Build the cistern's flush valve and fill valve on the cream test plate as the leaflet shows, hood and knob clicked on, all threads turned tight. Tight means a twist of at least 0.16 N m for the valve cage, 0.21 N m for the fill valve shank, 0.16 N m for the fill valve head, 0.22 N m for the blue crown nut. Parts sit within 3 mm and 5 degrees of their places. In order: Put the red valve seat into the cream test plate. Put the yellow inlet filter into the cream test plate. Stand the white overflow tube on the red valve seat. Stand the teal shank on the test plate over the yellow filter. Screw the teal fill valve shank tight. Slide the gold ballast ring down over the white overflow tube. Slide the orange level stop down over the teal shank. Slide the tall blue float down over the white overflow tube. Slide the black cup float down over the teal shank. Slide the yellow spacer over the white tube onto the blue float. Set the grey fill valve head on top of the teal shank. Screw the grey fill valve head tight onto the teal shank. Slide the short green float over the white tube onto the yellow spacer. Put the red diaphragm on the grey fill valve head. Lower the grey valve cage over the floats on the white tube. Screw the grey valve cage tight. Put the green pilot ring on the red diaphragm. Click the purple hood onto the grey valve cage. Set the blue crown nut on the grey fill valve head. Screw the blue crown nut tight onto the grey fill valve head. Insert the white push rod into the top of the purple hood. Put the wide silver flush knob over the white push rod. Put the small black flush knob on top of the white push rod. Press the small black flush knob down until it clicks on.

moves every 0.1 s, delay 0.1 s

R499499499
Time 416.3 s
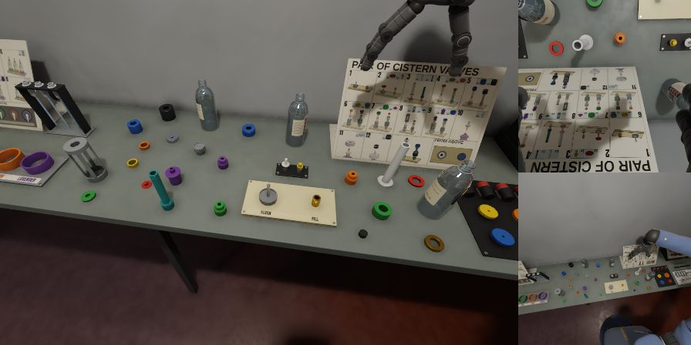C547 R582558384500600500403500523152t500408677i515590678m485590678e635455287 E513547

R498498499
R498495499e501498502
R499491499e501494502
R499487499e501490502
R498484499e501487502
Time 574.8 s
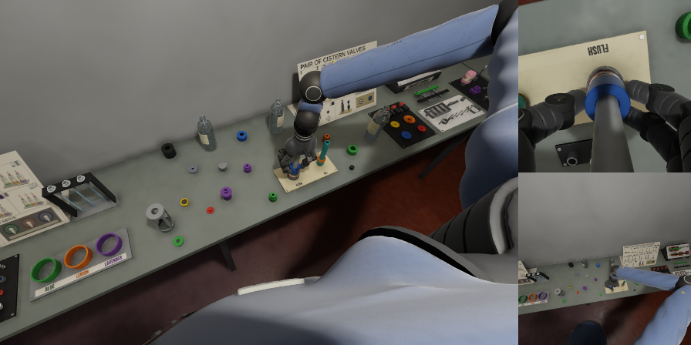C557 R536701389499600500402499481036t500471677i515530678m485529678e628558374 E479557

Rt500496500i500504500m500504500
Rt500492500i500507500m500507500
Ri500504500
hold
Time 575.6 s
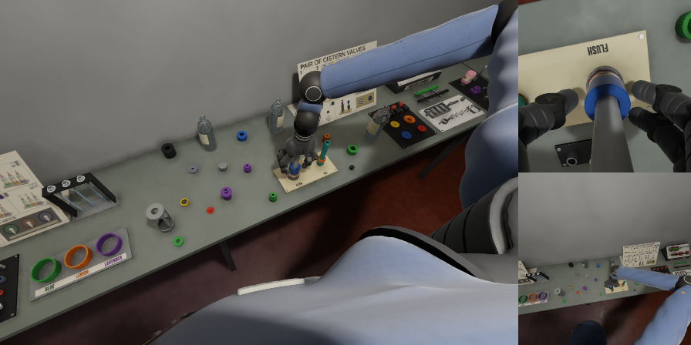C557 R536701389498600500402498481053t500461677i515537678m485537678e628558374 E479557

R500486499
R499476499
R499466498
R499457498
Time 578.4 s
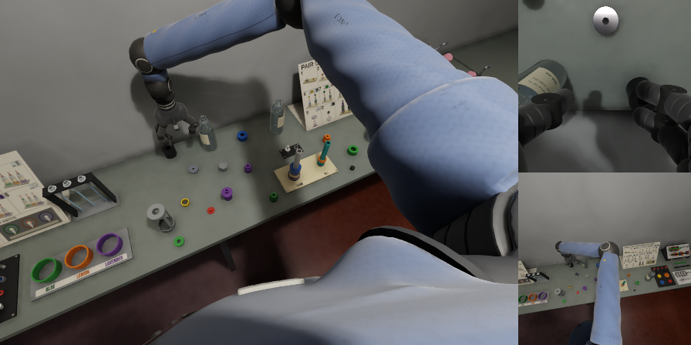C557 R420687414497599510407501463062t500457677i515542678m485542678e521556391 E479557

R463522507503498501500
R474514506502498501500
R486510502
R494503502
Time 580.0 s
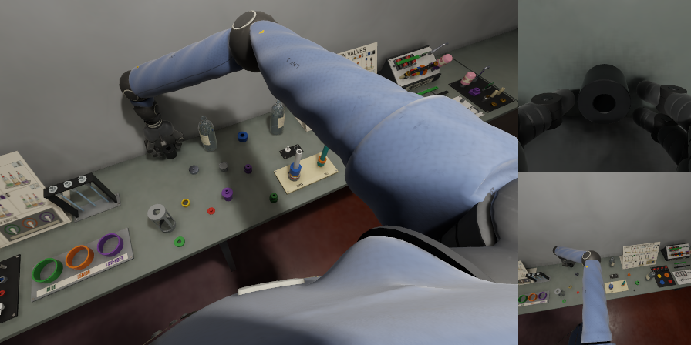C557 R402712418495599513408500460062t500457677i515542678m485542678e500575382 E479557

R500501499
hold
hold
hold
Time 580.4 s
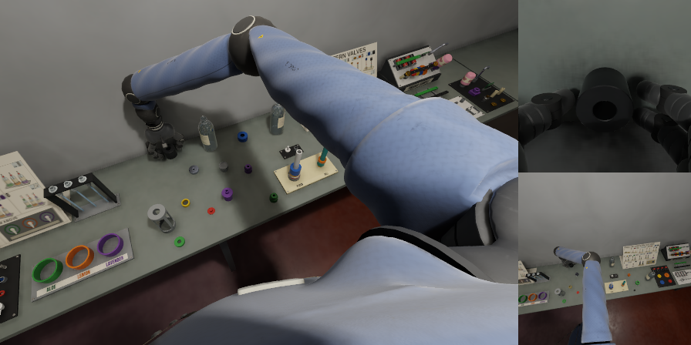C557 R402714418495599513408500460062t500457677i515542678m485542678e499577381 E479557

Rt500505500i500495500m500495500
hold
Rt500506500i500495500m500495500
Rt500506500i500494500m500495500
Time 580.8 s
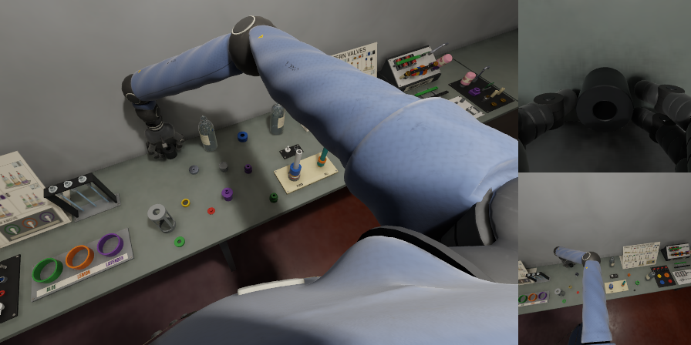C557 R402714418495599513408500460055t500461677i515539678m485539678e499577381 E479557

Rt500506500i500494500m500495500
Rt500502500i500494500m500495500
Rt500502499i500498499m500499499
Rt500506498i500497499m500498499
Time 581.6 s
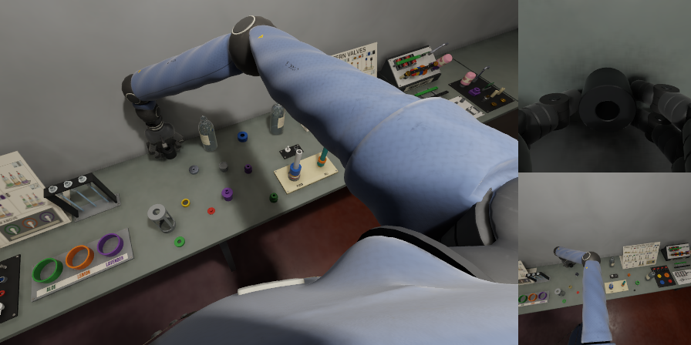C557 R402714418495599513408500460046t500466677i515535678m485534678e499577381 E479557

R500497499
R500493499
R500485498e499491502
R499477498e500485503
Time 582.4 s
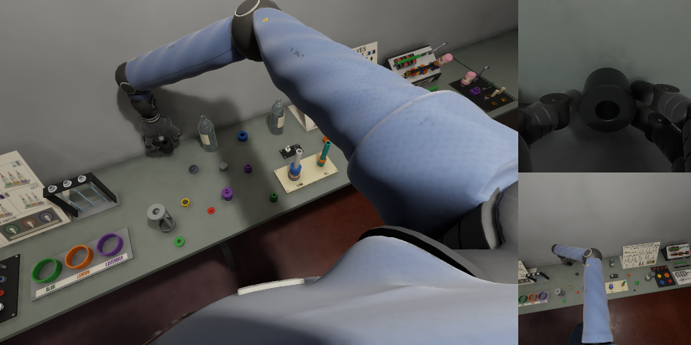C557 R402703418494599513408500460046t500466677i515535678m485534678e501569384 E479557

R499498499
hold
hold
R504494498
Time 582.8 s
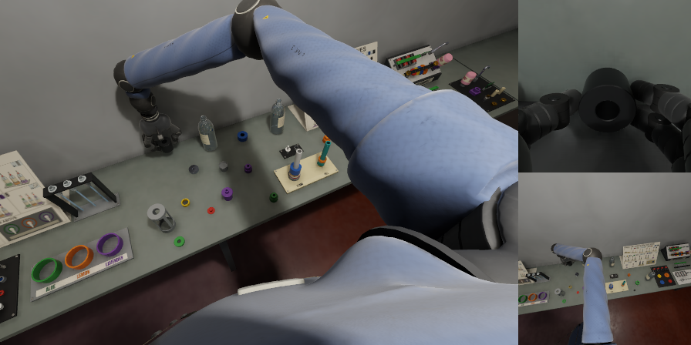C557 R402702418495599513408500460046t500466677i515535678m485534678e501568384 E479557

R510489498500501500500
R519481498
R527475496500502500500
R534469496500503500500e536477513
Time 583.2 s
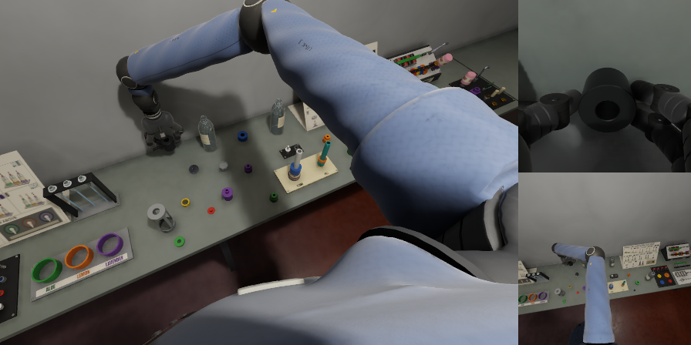C557 R407698418495599513408500461046t500466677i515535678m485534678e508565387 E479557

R538465496500503500500
R540462496500502499500
R540463495499502499500
R540463496499503499500
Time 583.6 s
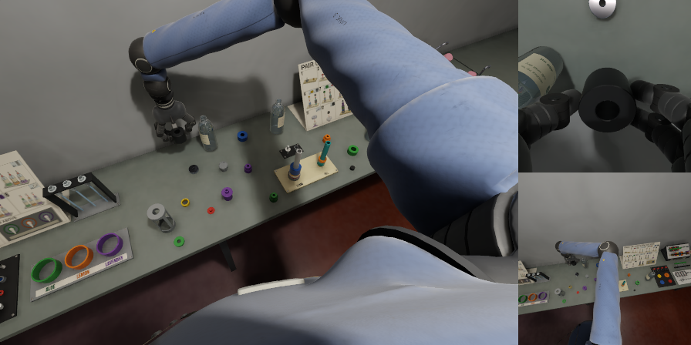C557 R422683417494599515407500464046t500466677i515535678m485534678e525553393 E479557

R541466495499503499500
R544471495499503499500e542480503
R546479495499503499500e544486502
R549487495499504499500e546493501
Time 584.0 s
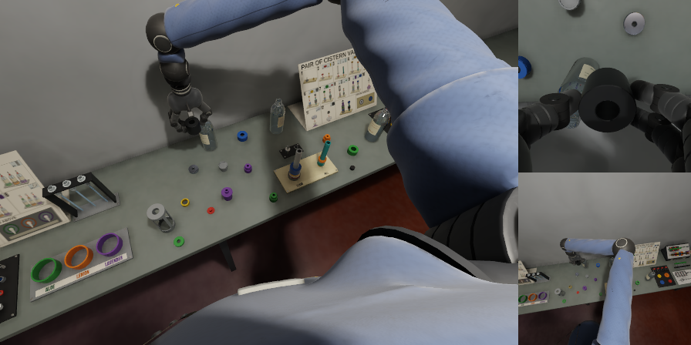C557 R441668415495599515405500468046t500466677i515535678m485534678e545542395 E479557

R552492496500504499500e548493499
R553498495500504499500e548499497
R553497495499504500500e549500495
R553497495499504500500e550499493
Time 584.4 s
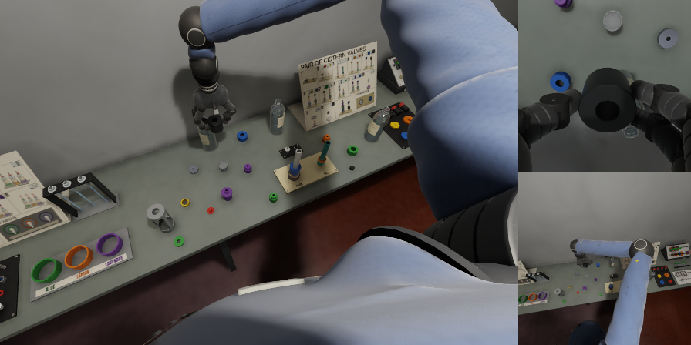C557 R463665414496599515403500474046t500466677i515535678m485534678e566540395 E479557

R553498494500503499500e549501491
R553497494500503499500e548500489
R554497495500504499500e552500486
R553497495500504500500e550501484
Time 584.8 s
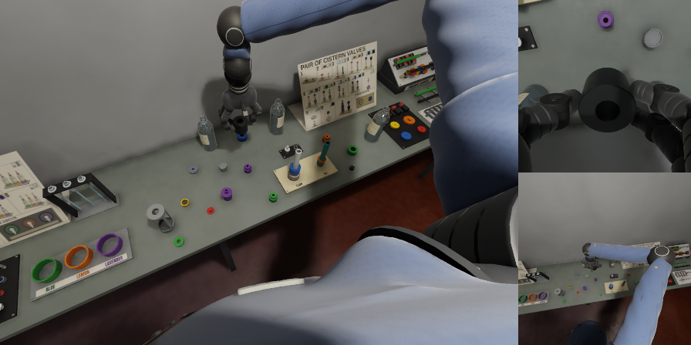C557 R487665412497599515402500479046t500466677i515535678m485534678e589540391 E479557

R553498494499504500500e551501481
R553496495499504500500e550500479
R554497495500503499500e550503477
R553497495500503499500e549502475
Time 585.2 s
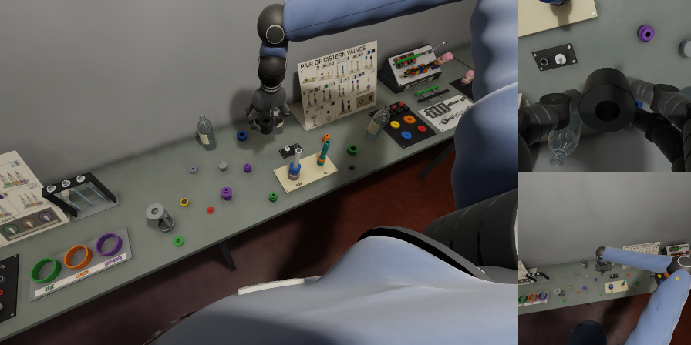C557 R511664411497599515401500485046t500466677i515535678m485534678e611538383 E479557

R553498495500504499500e547503473
R552497495500504499500e546504471
R553497495500504499500e546505468
R553497495500504500500e544505466
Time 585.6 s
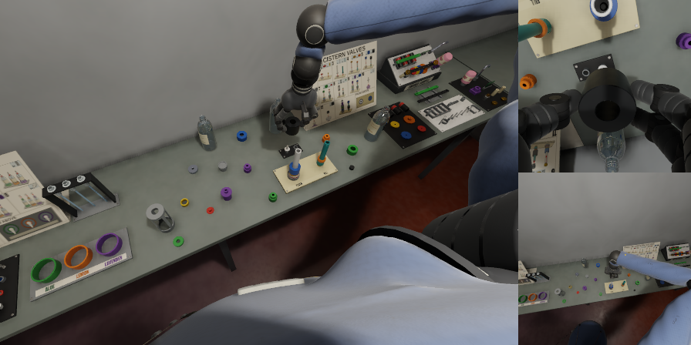C557 R534663409499599515400500490046t500466677i515535678m485534678e632540371 E479557

R552498495500504500500e543506464
R546497495500503499500
R539498496500502499500
R526497497500502499500
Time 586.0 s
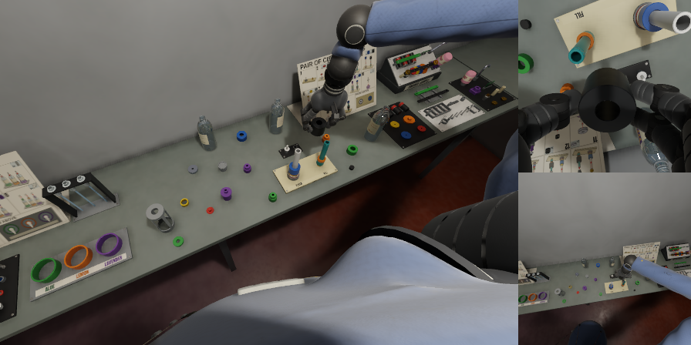C557 R557663408499599515400500496046t500466677i515535678m485534678e651541356 E479557

R516498498
R507498499
hold
hold
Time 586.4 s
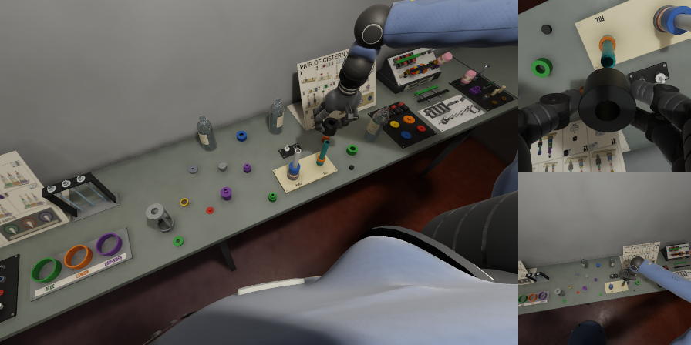C557 R566663408500599515400501497046t500466677i515535678m485534678e657543350 E479557

R499501497t500507498i500494498m500496499
R499504495t500510498i500491498m500493499
R499508492501500501500
R500511490i500491498m500493499
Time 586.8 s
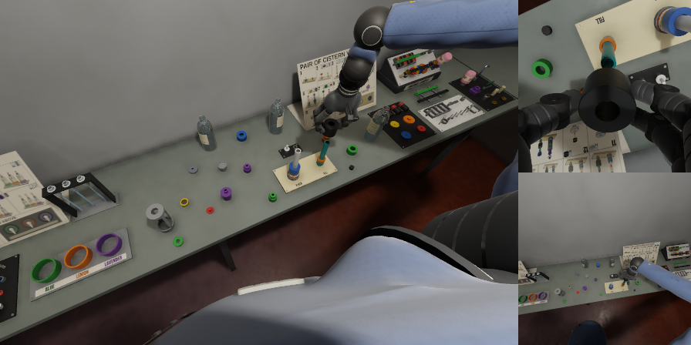C557 R566664407500599515400501497046t500466677i515535678m485534678e657543350 E479557

R501512489
R499511491
R499508494e502501497
R500505496500500501500
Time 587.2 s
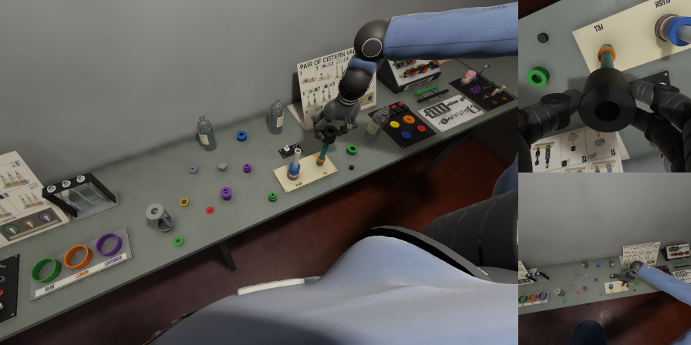C557 R566669404499599516400500497045t500466677i515534678m485534678e658546349 E479557

R499501497
hold
hold
hold
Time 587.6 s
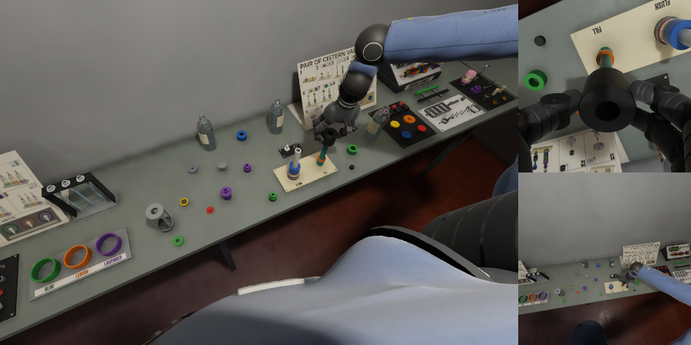C557 R566670403499599516400499497045t500466677i515534678m485534678e658545349 E479557

R500498498501500499500
hold
hold
hold
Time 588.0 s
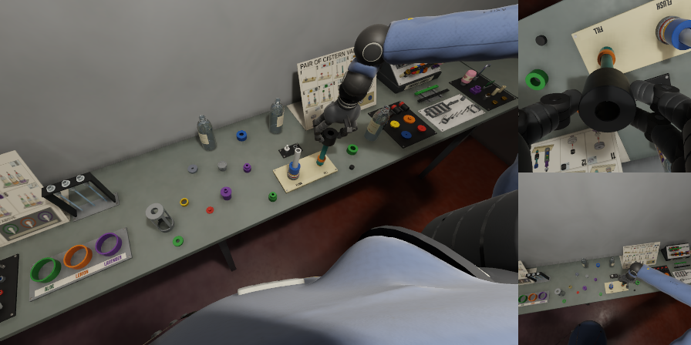C557 R566670403499599517400500497045t500466677i515534678m485534678e658545349 E479557

R500499499
R500501499501501500500
R499505499
R499509499
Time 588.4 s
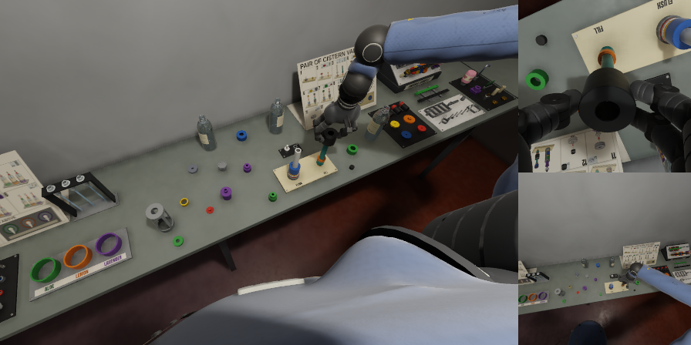C557 R566671403499598517400500498045t500466677i515534678m485534678e658545349 E479557

R500518499
R500527499
R500533499e494509507
R500536499
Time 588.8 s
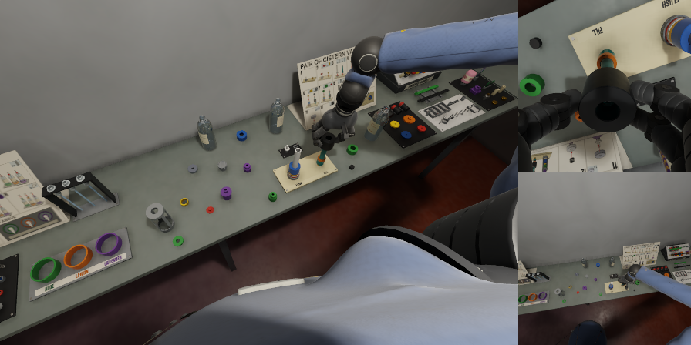C557 R566679403500599517400500498045t500467677i515535678m485534678e656548351 E479557

R500534499
R500529498
R500519498
R500508499
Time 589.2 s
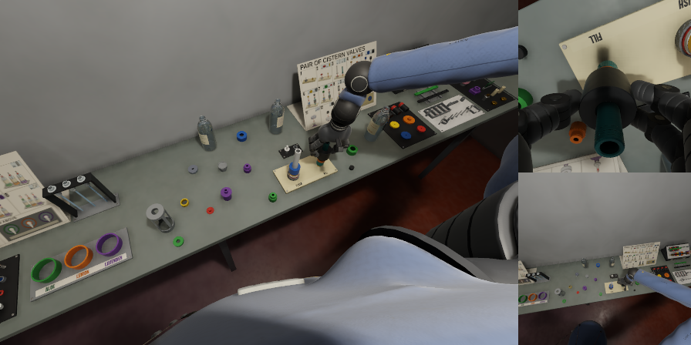C557 R566695403500599517400500498045t500467677i515535678m485534678e653554354 E479557

R500502499
hold
hold
Rt500505499i500495499m500496499
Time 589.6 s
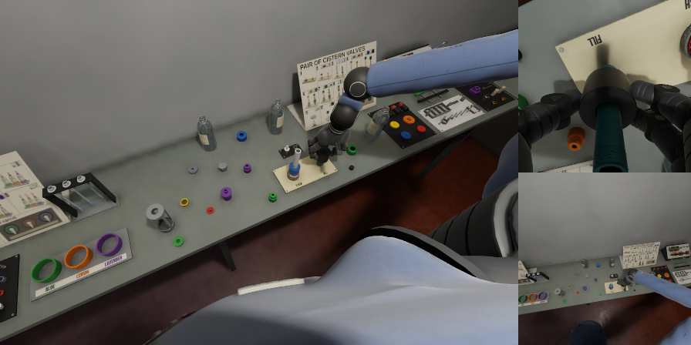C557 R566698403499598517400500498045t500467677i515535678m485534678e652555355 E479557

Rt500499500i500499500m500499500
Rt500498500i500501500m500501500
Rt500497500i500503500m500503500
Rt500497500i500504500m500504500
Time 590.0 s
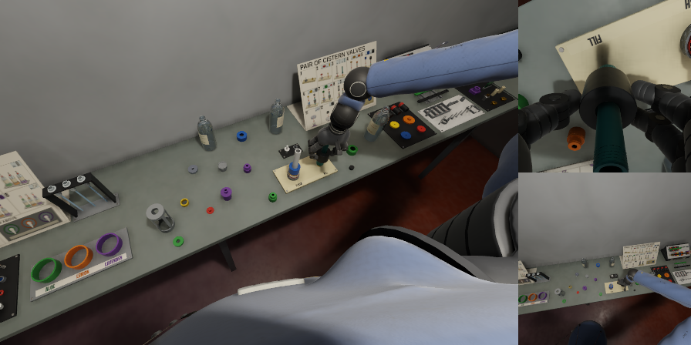C557 R566698403499598517400500498048t500465677i515536678m485535678e652555355 E479557

Rt500492500i500507500m500507500
Ri500505500m500505500
Ri500502500m500503500
hold
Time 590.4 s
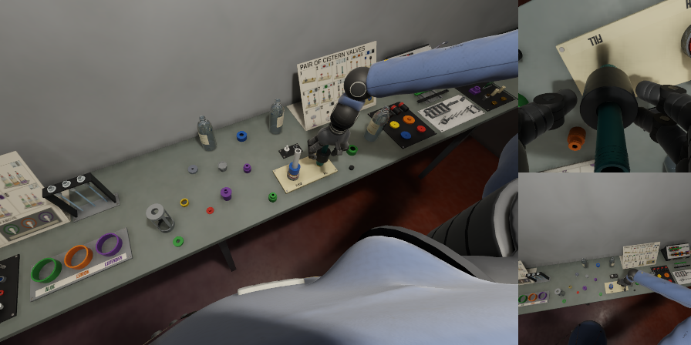C557 R566698403499598518400500498061t500458677i515542678m485541678e652555355 E479557

hold
hold
hold
R499492498
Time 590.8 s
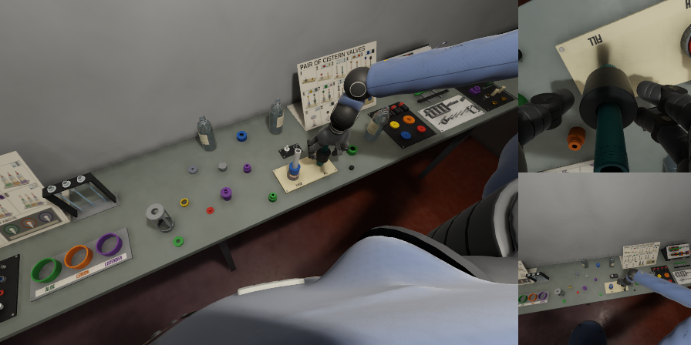C557 R566698403499598518400500498063t500457677i515542678m485542678e652555355 E479557

R499485498
R499473498e507490494
R498463498e508486493
R494455498e507486494
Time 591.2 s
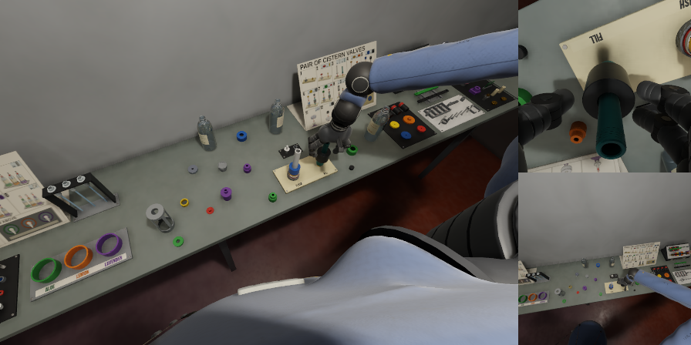C557 R566692403499598518400500498063t500457677i515542678m485542678e654552353 E479557

R488454495e502486498
R476458492498500499500
R463466488
R450474484498500499500
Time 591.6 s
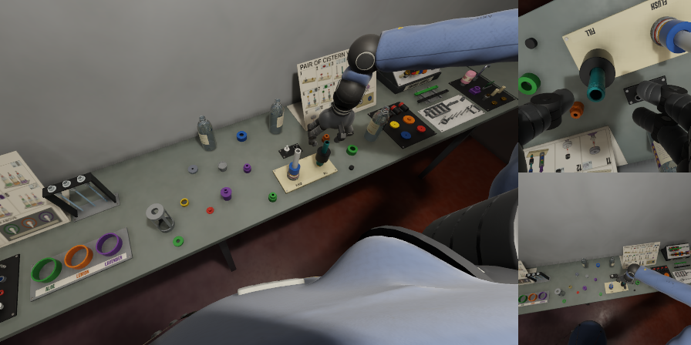C557 R561673401499598517400499498063t500457677i515542678m485542678e654546353 E479557

R442483482498500500500e458489537
R439491480497500500500e450491540
R438497479497500500500e447496539
R440504480497500500500e446500536
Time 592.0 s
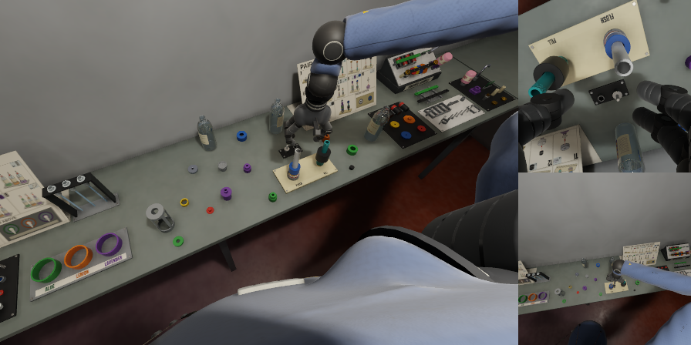C557 R537665394500599514400500498063t500457677i515542678m485542678e636541369 E479557

R440509480
R441515480498500500500
R443519480498500500500e442515526
R443520481498500501500e442514522
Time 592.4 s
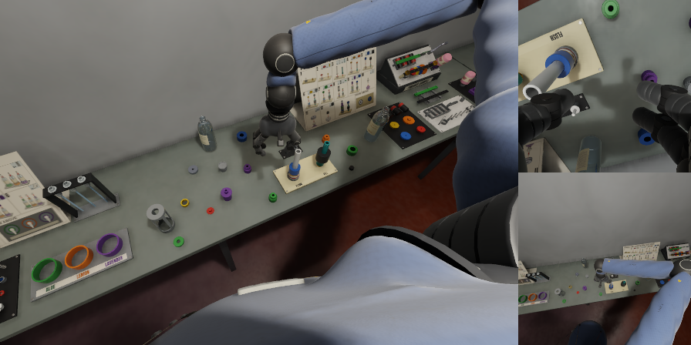C557 R511671385500599511400501498063t500457677i515542678m485542678e609543384 E479557

R443521481498500501500e442517519
R442520481498499501500
R443522480498499500500
R443523480498500500500e440524508
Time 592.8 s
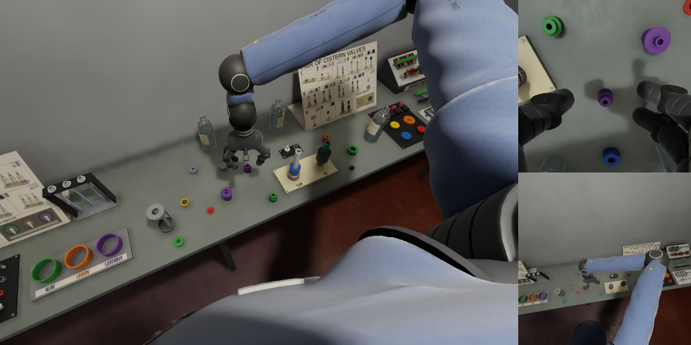C557 R486680377500600508400500498063t500457677i515542678m485542678e581550393 E479557

R442522481498500501500e442520505
R443521482498500501500e443521501
R444521481e445524498
R443520481499500501500e446525495
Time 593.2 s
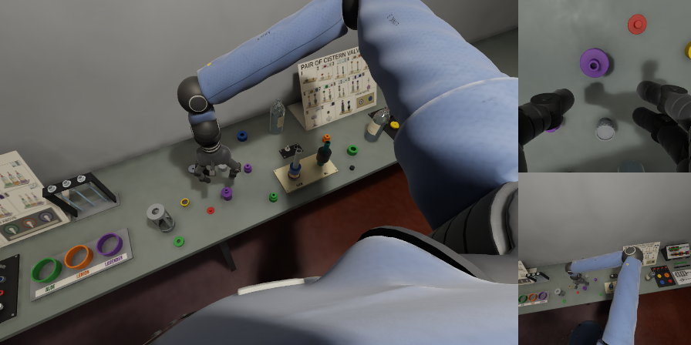C557 R462691369501600504400501498063t500457677i515542678m485542678e553559395 E479557

R444522481498500501500e447525492
R448520483e453521491
R456516486499500501500e459518490
R469511490e472513492
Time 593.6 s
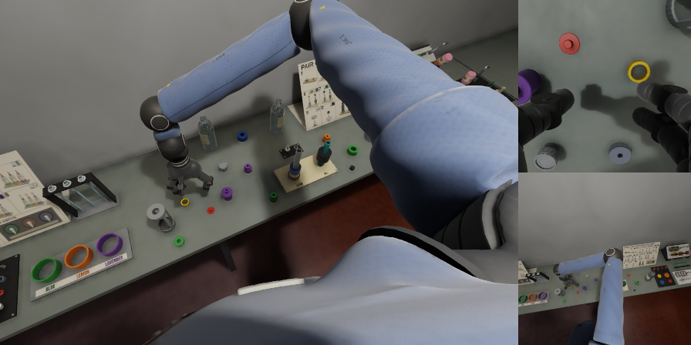C557 R438700361501600501400501498063t500457677i515542678m485542678e529569392 E479557

R482506493
R492502496
hold
hold
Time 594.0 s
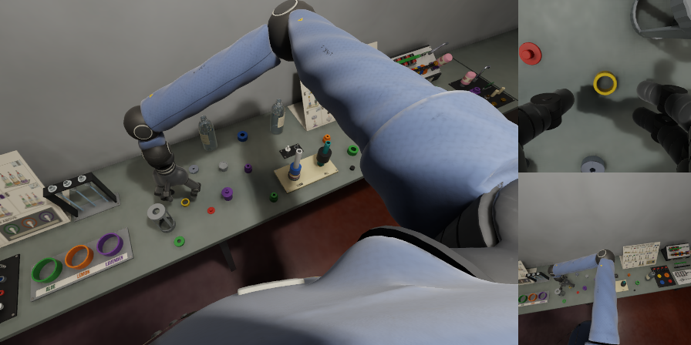C557 R428704358500600500400500498063t500457677i515542678m485542678e520572390 E479557

hold
R499500499t500505500i500496500m500496500
R500501499t500512500i500488500m500488500
R500504499t500508500i500493500m500493500
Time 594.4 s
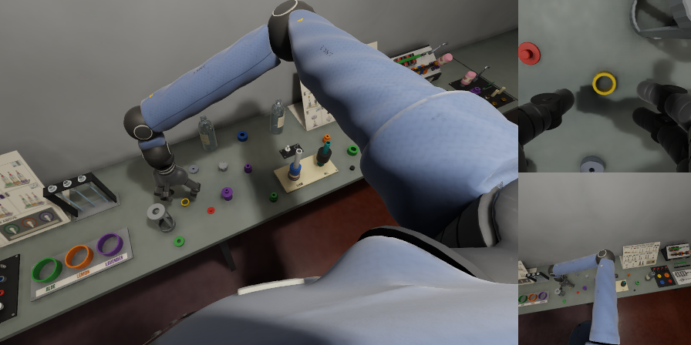C557 R428704358500600501400500498061t500458677i515541678m485541678e520573390 E479557

R500507498t500504499m500497499
R500509498499500500500t500504500i500497500m500497500
R500510498t500503500i500498500m500498500
R500514498t500506499i500495499m500495500
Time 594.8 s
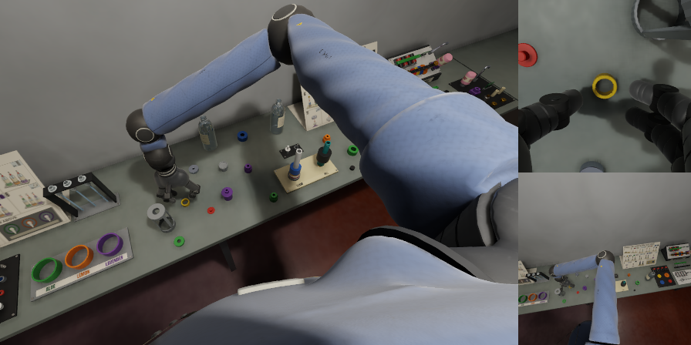C557 R428708358500600500400500498044t500467676i515534678m485533678e520575389 E479557

R500516499t500501500i500499500m500499500
R500515499t500505499i500496499m500497499
R500513498t500498500i500499500m500499500e498507498
R500509499
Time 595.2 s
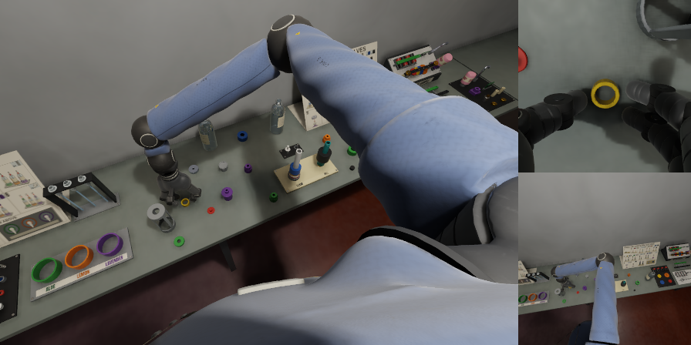C557 R428714358500600499400500498037t500471676i515530678m485530678e520580388 E479557

R500503499
R500501499t500499501m500501501
Rt500499501
hold
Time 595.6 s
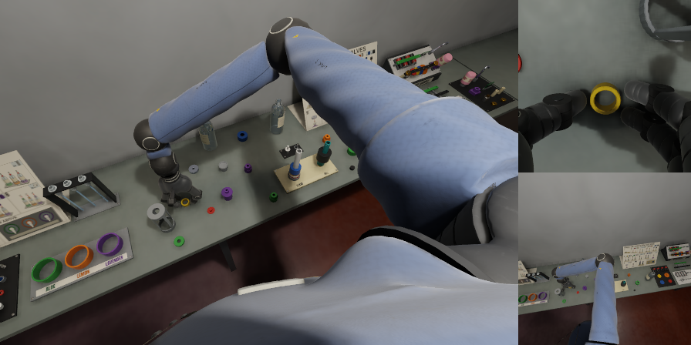C557 R428717358500600500400500498037t500470676i515529678m485529677e519580388 E479557

hold
R500500499t500503501i500497501m500497501
R500498499t500504500i500496500m500496500
Rt500505500i500495500m500495500
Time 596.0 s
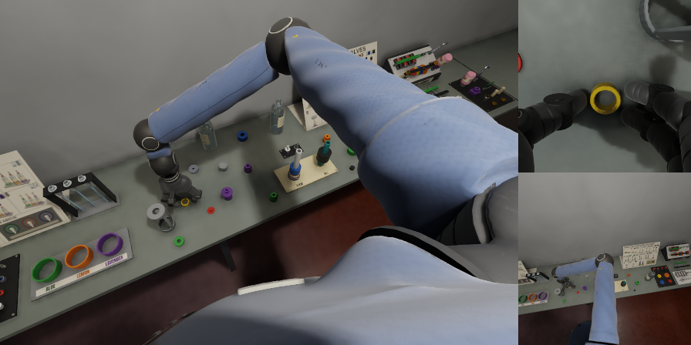C557 R428716358500600500400500498036t500470677i515529678m485529678e519580388 E479557

Rt500506500i500495500m500494500
Rt500505500i500495500m500495500
Rt500505500i500495500m500495500
Rt500500499i500500499m500495500
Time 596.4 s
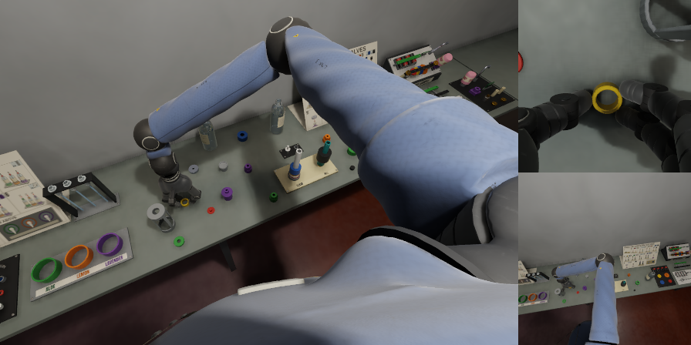C557 R429716358500600500400500498024t500476677i515524678m485522678e519580388 E479557

Rt500502499i500498499m500499499
Rt500506498i500496499m500498499
hold
hold
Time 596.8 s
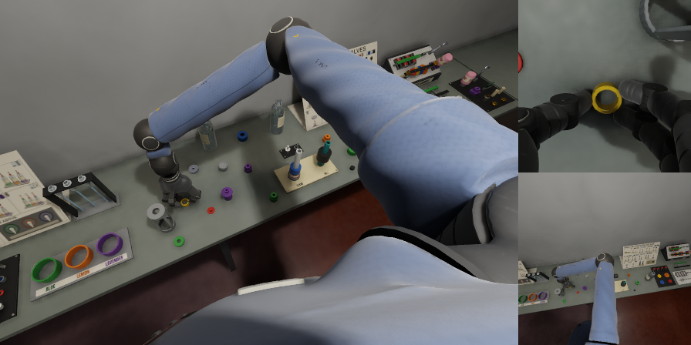C557 R429716358500600500400500498023t500476677i515523678m485521678e519580388 E479557

Rt500504499
Rm500497499
hold
R499495498
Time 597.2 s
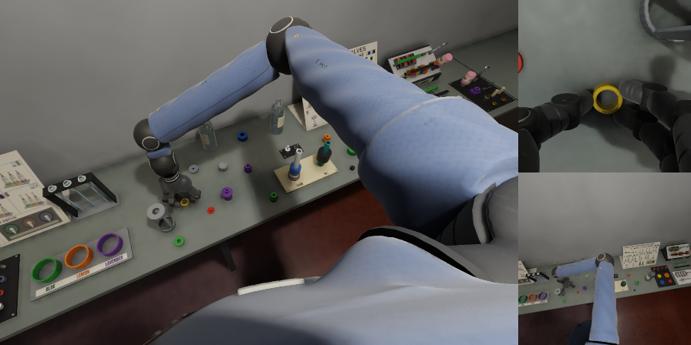C557 R429716358500600500400500498023t500477677i515524678m485521678e519580388 E479557

R499490498
R500481499
R500475499t500505499
R500477499
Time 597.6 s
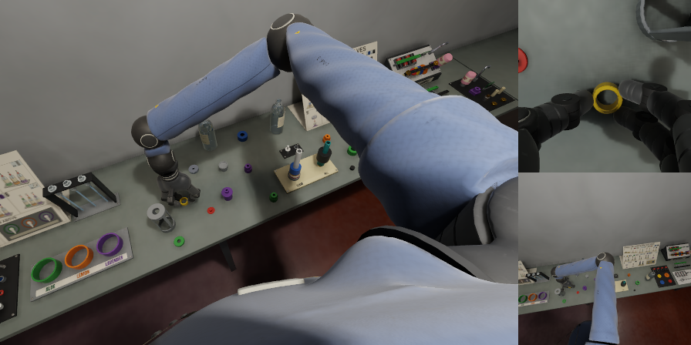C557 R429712358500600500400500498023t500477677i515523678m485521678e520578389 E479557

R499484499i500495499
R499491498t500505498
hold
Ri500495498m500496499
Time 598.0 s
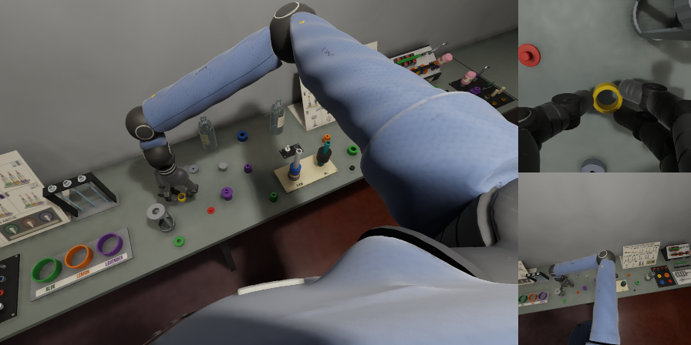C557 R428705358500600500400500498022t500477677i515523679m485521678e521574390 E479557

hold
hold
hold
R505497501
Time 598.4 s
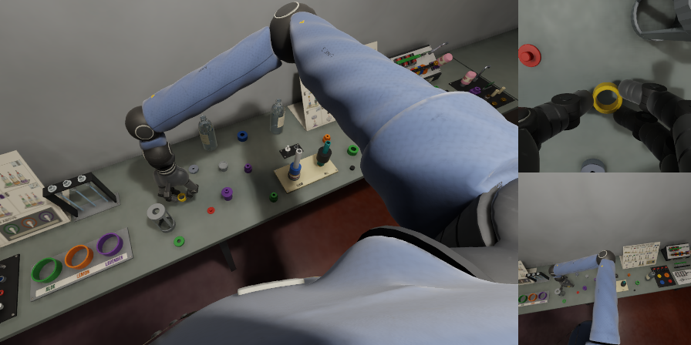C557 R429705358500600500400500498022t500477677i515523678m485520678e521574390 E479557

R512494503500499500500e512493504
R523490507500498500500e523488507
R533485510500498500500e535486509
R541482513500498500500e544486509
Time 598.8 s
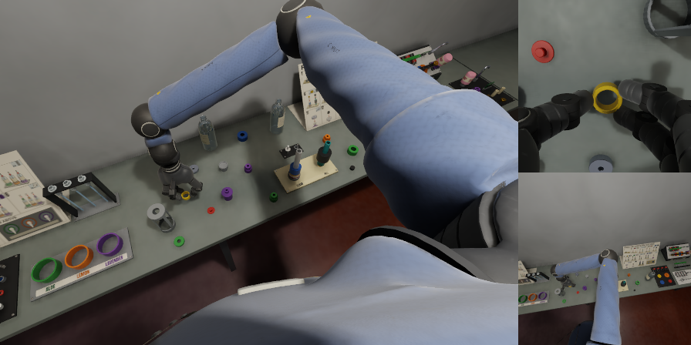C557 R434703360500600500400500497022t500477677i515523678m485520678e527571391 E479557

R546480514500498500500e550484508
R547479515500498500500e551482506
R548479515500498500500e553480504
R548480514500497500500
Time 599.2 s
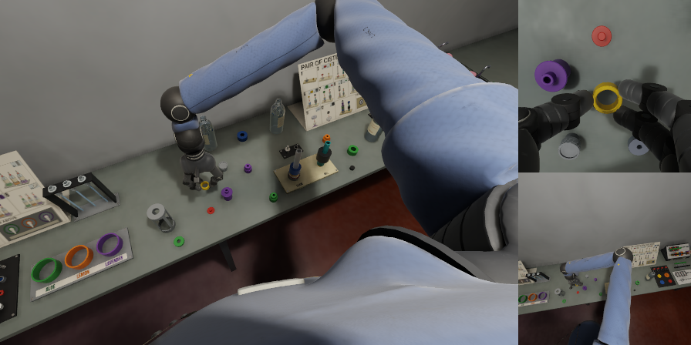C557 R454695366499600500400499494022t500477677i515523678m485520678e547563395 E479557

R548479515500497499500
R548479515499498499500
R547480515499498500500e554482493
R548480515500497500500
